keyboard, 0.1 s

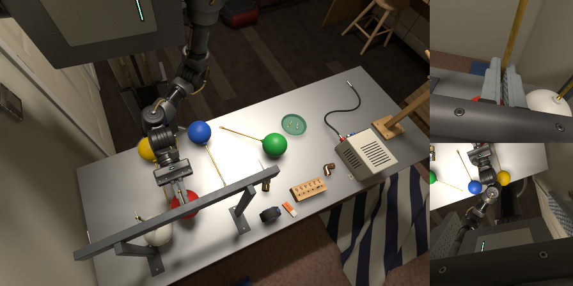R -217 142 240, 0 100 0, -96 0 -29, 110. L -77 711 153, 38 19 -90, -92 0 -39, 5. Camera 915, 2 90 44, 100 -2 0

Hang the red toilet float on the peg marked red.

L> d1 s2 x5
